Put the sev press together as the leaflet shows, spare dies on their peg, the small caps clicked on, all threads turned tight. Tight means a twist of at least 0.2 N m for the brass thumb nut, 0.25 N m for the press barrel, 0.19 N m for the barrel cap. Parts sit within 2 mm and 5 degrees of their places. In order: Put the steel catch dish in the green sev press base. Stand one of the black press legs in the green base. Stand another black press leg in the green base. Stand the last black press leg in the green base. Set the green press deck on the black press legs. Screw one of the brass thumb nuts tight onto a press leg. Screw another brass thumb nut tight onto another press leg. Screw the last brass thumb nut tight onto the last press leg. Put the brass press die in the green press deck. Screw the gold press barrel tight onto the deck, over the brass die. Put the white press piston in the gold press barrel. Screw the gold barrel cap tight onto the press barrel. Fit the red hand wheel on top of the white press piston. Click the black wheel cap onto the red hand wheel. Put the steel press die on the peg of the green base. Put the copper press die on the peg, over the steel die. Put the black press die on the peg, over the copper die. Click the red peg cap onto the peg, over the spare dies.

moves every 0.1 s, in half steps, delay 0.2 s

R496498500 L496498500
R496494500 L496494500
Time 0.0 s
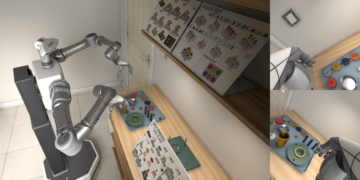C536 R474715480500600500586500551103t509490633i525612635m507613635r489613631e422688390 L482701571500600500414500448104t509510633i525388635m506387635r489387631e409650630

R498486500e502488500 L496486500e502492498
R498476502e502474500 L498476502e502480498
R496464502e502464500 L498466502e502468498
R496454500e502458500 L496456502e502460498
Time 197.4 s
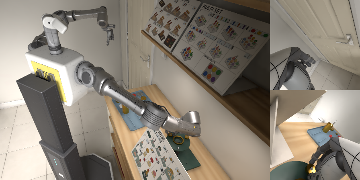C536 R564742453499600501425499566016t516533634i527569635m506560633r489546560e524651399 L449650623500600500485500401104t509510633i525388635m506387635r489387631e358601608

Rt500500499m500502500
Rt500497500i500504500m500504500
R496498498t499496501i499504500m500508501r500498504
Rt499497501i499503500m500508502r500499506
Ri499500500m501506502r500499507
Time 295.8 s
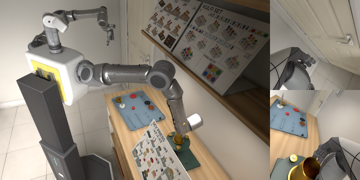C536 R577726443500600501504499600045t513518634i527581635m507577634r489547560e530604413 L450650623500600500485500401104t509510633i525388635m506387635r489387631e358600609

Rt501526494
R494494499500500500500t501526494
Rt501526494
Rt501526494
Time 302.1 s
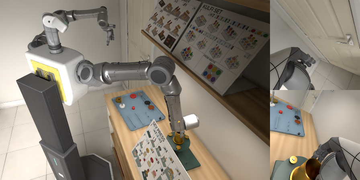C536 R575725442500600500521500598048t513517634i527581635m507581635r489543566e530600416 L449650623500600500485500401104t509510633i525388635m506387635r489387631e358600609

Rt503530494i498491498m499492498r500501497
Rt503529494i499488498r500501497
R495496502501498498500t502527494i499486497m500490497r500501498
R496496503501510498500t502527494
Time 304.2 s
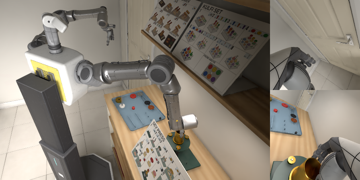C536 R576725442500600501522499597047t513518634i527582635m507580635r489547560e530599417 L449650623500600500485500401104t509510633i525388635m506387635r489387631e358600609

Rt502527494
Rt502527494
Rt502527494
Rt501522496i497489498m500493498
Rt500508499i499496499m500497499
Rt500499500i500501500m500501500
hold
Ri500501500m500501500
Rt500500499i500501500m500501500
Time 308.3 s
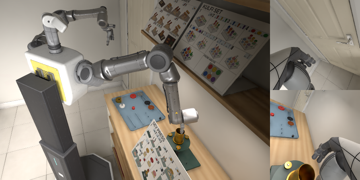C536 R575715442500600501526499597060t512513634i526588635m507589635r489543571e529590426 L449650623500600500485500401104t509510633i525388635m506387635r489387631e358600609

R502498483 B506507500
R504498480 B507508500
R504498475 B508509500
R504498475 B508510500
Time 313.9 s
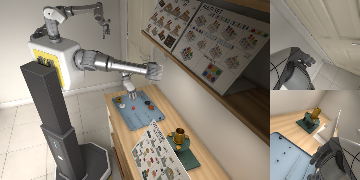C536 R495727530500600500553500415022t515531634i526570636m507570635r489543571e531645494 L436650659500600500485500401104t509510633i525388635m506387635r489387631e345600644

R426506574500398500500e449458677
R438504560498416499500e455478623
R454502544498438499500e466494572
R474502523500466500500e480496537
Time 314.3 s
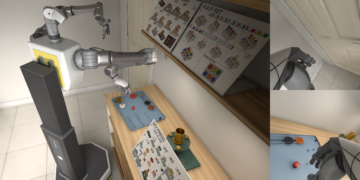C536 R480729546500600501597500474022t515531634i526570636m507570635r489543571e524638533 L436650659500600500485500401104t509510633i525388635m506387635r489387631e345600644

Re493496512
R499500497502498501500
hold
R498498499
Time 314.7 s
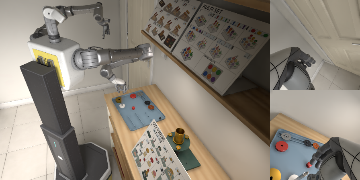C536 R474730552500600500600500503022t515531634i526570636m507570635r489543571e519638543 L436650659500600500485500401104t509510633i525388635m506387635r489387631e345600644

hold
hold
R499500497
R500500496
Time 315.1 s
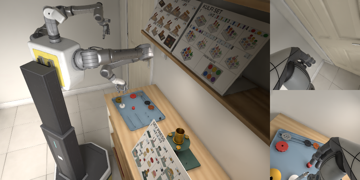C536 R474730552500600500600500504022t515531634i526570636m507570635r489543571e519638543 L436650659500600500485500401104t509510633i525388635m506387635r489387631e345600644

hold
R499498497
hold
hold
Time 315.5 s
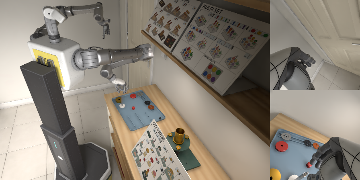C536 R475730552500600500600500504022t515531634i526570636m507570635r489543571e519638542 L436650659500600500485500401104t509510633i525388635m506387635r489387631e345600644

R498518499
R500538500
R500552500
R500552500
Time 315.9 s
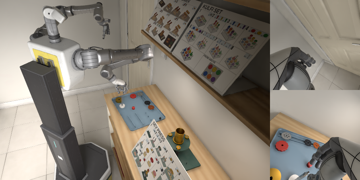C536 R475732552500600500600500504022t515531634i526570636m507570635r489543571e519638542 L436650659500600500485500401104t509510633i525388635m506387635r489387631e345600644

R498542499
R498530499
R496514498
R496504498
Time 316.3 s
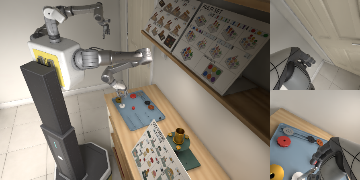C536 R475742553500600500600500503022t515531634i526570636m507570635r489543571e518646543 L436650659500600500485500401104t509510633i525388635m506387635r489387631e345600644

hold
hold
Re499492506
Re485470537
Re464448572
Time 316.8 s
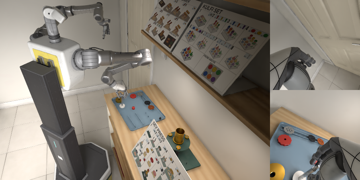C536 R475744552500600500600500504022t515531634i526570636m507570635r489543571e517648543 L436650659500600500485500401104t509510633i525388635m506387635r489387631e345600644

Re447436590
Re437434593
Re427438590
Re417442587
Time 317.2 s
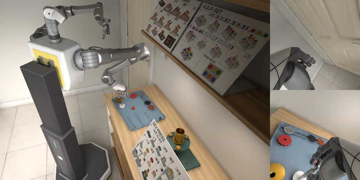C536 R475744552500600501600500504022t515531634i526570636m507570635r489543571e511640555 L436650659500600500485500401104t509510633i525388635m506387635r489387631e345600644

Re404446587
Re390454582
Re383460574
Re400470555
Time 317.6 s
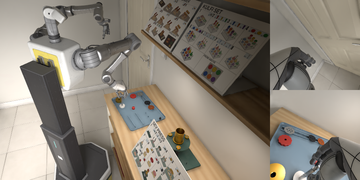C536 R475744553500600501600500504022t515531634i526570636m507570635r489543571e494629572 L436650659500600500485500401104t509510633i525388635m506387635r489387631e345600644

hold
hold
R502500496
hold
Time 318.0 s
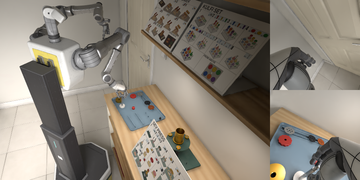C536 R474743553500600501600500504022t515531634i526570636m507570635r489543571e476624583 L435650659500600500485500401104t509510633i525388635m506387635r489387631e345600644

hold
hold
hold
hold
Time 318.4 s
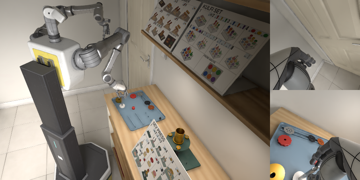C536 R475744553500600500600500504022t515531634i526570636m507570635r489543571e476623583 L436650659500600500485500401104t509510633i525388635m506387635r489387631e345600644

hold
Rt500501500i500498500m500499500
Rt501504500i500495500m500495500
Ri500494500m500495500
Rt501504500i500494500m500495500
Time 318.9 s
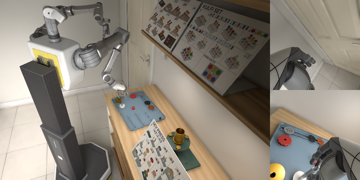C536 R475744553500600500600500504022t515531634i526569636m507570635r489543571e476623583 L436650659500600500485500401104t509510633i525388635m506387635r489387631e345600645

Rt501503501i500494500m500495500
Rt500503501i500494500m500495500
Rt501504500i500494500m500494500
Rt501506500i500494500m500494500
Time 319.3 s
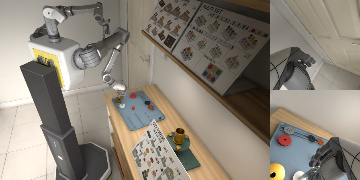C536 R475744553500600500600500504010t516536634i526562636m507564636r489543571e476623583 L436650659500600500485500401104t509510633i525388635m506387635r489387631e345600645

Rt500503499i499497499m500499499
Rt501506498i499498498m500498498r500500499
Rt501511496i498496497m500496497r500500497
Rt501510497i499498498
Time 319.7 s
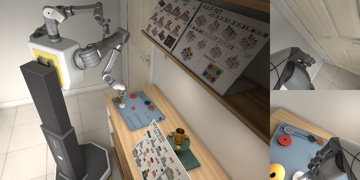C536 R475743553500600500600500504003t516538635i526556636m507560636r489543571e476623583 L436650659500600500485500401104t509510633i525388635m506387635r489387631e345600645

Rt501509498i499497499m499495498r500500497
Rt500508498r500500497
R499496497t500508498r500500497e513498493
R499496497t500508498r500500497e524498488
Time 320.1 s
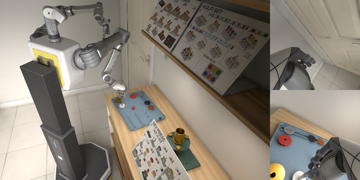C536 R475744553500600500600500504002t517540634i526557635m507560635r489543568e476623583 L436650659500600500485500401104t509510633i525388635m506387635r489387631e345600645

R499494497t500508497r500501497e528498486
R500490496t500508497r500501497e525494486
R500486496t500507497e528488486
R499470497t500507498r500501498e540478476
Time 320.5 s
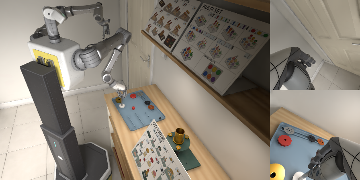C536 R475743553500600500600500504002t517540635i526557636m506560636r489544564e480624582 L436650659500600500485500401104t509510633i525388635m506387635r489387631e345600644

R499448497t499508497m500494497e559462461
R509424496t499509497i499496498r500501499e579440440
R522408493500496500500t500511497i499495498m500494497r500501499e595428415
R540400492500494500500t499511497m500493497e605412388
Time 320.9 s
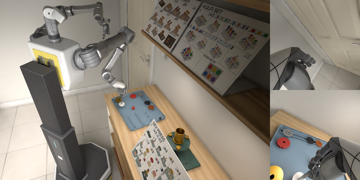C536 R475737553500600500600500503002t517540634i526556636m506560636r489545561e488619577 L436650659500600500485500401104t509510633i525388635m506387635r489387631e345600644

R556406489500492500500t499511497r500501499e608414361
R568414487502488501500t499511497e604418331
R576420484502486501500t499511496e592430307
R582428483502486501500t499511496e573446287
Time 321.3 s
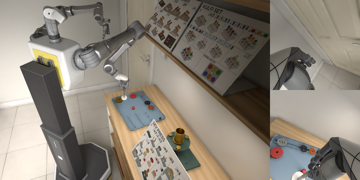C536 R482718551500600499600500507001t517540634i526556635m507560636r489546560e508603555 L436650659500600500485500401104t509510633i525388635m506387635r489387631e345600644

R584434483501488498500t499511496e557466279
R573446487501488498500t499510496e531490306
R556458489501492498500t499510497i499496499e516502352
R532476495501494498500t498511497e504506416
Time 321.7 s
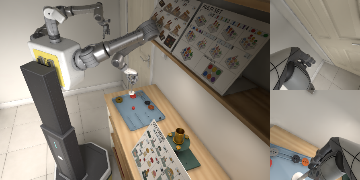C536 R499703549499600500599501517001t517541634i526556635m507560636r489547560e524592513 L436650659500600500485500401104t509510633i525388635m506387635r489387631e345600644

Rt498511497
Rt498511496
R496496500t498511496
Rt498511496
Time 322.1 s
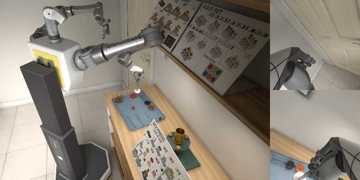C536 R508698547500600500598500521001t517540634i526556636m507560636r489547560e526592492 L436650659500600500485500401104t509510633i525388635m506387635r489387631e345600644

R498498495t498510496
R508498481500504500500t498510496e504512471
R521496461500508500500t498510496i499497498e501520430
R536494437500512500500t498511497
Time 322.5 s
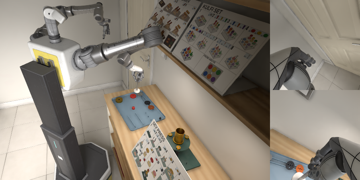C536 R508698547500600500598500521001t517540634i526556636m507560636r489547560e525592491 L436650659500600500485500401104t509510633i525388635m506387635r489387631e345600644

R548494419500514500500t498511497
R555494409500516500500t498511497i499497499m500493496
R557494406500516500500t497510497
R556494408501518498500t497510497
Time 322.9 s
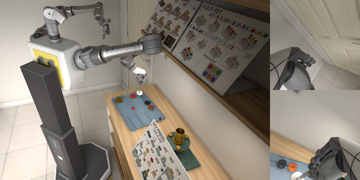C536 R515697536500600500599500514001t517540634i526556635m507560636r489547560e523597470 L436650659500600500485500401104t509510633i525388635m506387635r489387631e345600644

R558494409501518498500t497510497m499492496e434526385
R558494409498518499500t497511496e432520402
R558494409498516499500t497511496e432516416
R557494410501516498500t497510496e431518425
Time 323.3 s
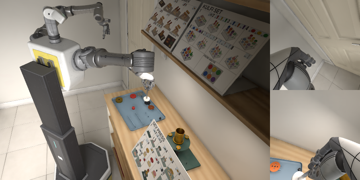C536 R527697517500600501600500502001t517540634i526556635m507560635r489547560e511604440 L436650659500600500485500401104t509510633i525388635m506387635r489387631e345600644

R556492408501518498500t497510497e437510439
R557494406498518499500t497510497e448490457
R557492406498518499500t497510497i499497499e460478474
R558494409499516497500t497510496e467464485
